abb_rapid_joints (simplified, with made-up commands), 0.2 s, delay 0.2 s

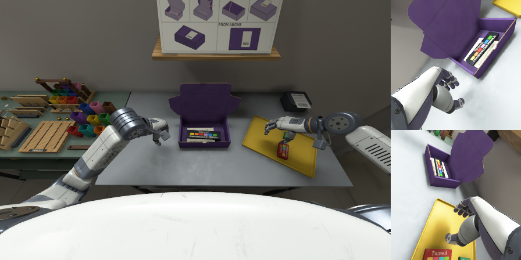R joints -23 73 11 115 91 -53 -35, 415 -365 907, 1 1 -100, 67 75 1, 59, tips 15 9 124, 21 84 126, 4 84 125, -13 85 122, -27 86 110. L joints 18 35 -32 137 31 -99 32, 397 147 922, -13 5 -99, -93 34 14, 34, tips 15 -22 124, 21 -71 125, 4 -71 125, -13 -71 121, -28 -73 110. Torso joints 729. Base. Head 0 57. Camera 119 0 1427, 54 0 -84, 0 -100 0
T_ROB_R: MoveAbsJ [-22.8,72.7,11.0,115.3,90.5,-52.8,-35.0], v10, fine, tool0;
T_ROB_R: g_MoveTo 59.3;
T_ROB_R: Set_thumb [15.0,9.4,124.5];
T_ROB_R: Set_index [21.4,83.8,125.6];
T_ROB_R: Set_middle [3.9,83.6,125.2];
T_ROB_R: Set_ring [-12.7,84.6,121.8];
T_ROB_R: Set_little [-27.1,86.4,109.5];
T_ROB_L: MoveAbsJ [18.1,35.4,-31.6,136.5,31.1,-99.3,31.7], v10, fine, tool0;
T_ROB_L: g_MoveTo 33.5;
T_ROB_L: Set_thumb [15.3,-22.4,124.3];
T_ROB_L: Set_index [20.8,-71.0,125.2];
T_ROB_L: Set_middle [4.5,-70.9,125.4];
T_ROB_L: Set_ring [-12.8,-70.9,121.3];
T_ROB_L: Set_little [-27.7,-72.9,109.5];
Set_torso [729.0];
Set_base [0.0,0.0,0.0];
Set_head [-0.1,57.3];

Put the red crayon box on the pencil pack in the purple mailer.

T_ROB_R: MoveAbsJ [-26.5,69.6,18.7,101.2,105.3,-68.1,-68.7], v300, fine, tool0;
T_ROB_R: g_MoveTo 59.4;
T_ROB_R: Set_thumb [15.2,9.4,124.5];
T_ROB_R: Set_middle [3.9,83.8,125.2];
T_ROB_R: Set_ring [-12.7,84.7,121.8];
T_ROB_L: MoveAbsJ [18.3,35.4,-31.6,136.5,31.1,-99.4,31.8], v10, fine, tool0;
T_ROB_L: g_MoveTo 33.6;
T_ROB_L: Set_thumb [15.4,-22.5,124.3];
T_ROB_L: Set_index [20.6,-70.8,125.4];
T_ROB_L: Set_middle [4.5,-70.7,125.4];
T_ROB_L: Set_ring [-12.7,-70.1,121.5];
T_ROB_L: Set_little [-27.7,-72.6,109.5];
Set_base [0.0,-0.1,0.0];
